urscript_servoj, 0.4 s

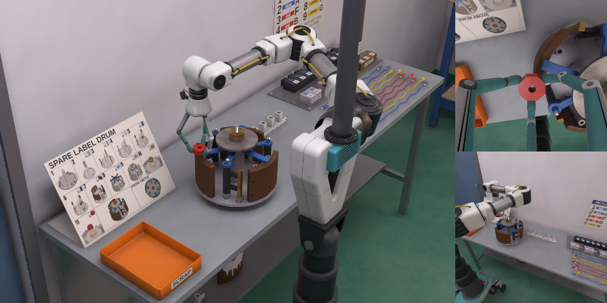R joints 102 32 -95 115 98 -87 -147, 514 -45 224, 0 0 -100, -65 -76 0, 40, tips 0 -25 199, 24 14 199, -23 14 200. Torso joints 400. Base. Camera -717 1335 1463, 52 -65 -56, -78 -63 1
servoj([1.7815, 0.5642, -1.6662, 2.0068, 1.7159, -1.5102, -2.5707])
rq_move(197)
set_thumb([0.000, -0.025, 0.199])
set_index([0.024, 0.014, 0.199])
set_middle([-0.023, 0.014, 0.200])
set_torso([0.400])
set_base([0.000, 0.000, 0.0000])

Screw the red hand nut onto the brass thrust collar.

servoj([1.8876, 0.8120, -1.5985, 2.1349, 1.8467, -1.6285, -2.6746])
rq_move(219)
set_thumb([0.000, -0.009, 0.194])
set_index([0.003, 0.003, 0.192])
set_middle([-0.001, 0.000, 0.192])
set_base([0.000, 0.000, -0.0002])
